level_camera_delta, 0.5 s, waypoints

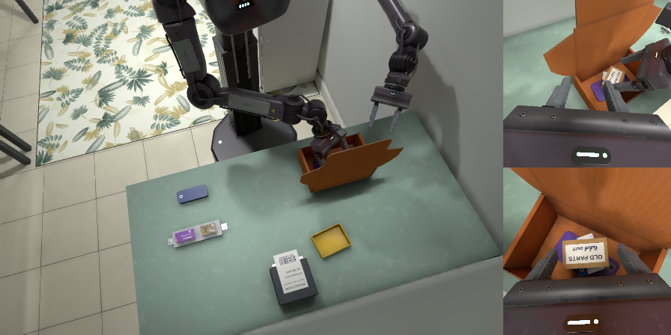R 241 989 495, 41 81 -41, -70 0 -71, 97. L 372 881 558, -28 58 -76, -94 1 35, 54. Base. Camera 1070, -5 90 43, 100 6 0

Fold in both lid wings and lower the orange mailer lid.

R428433494496494493478 L549472459509533496500 B500500500
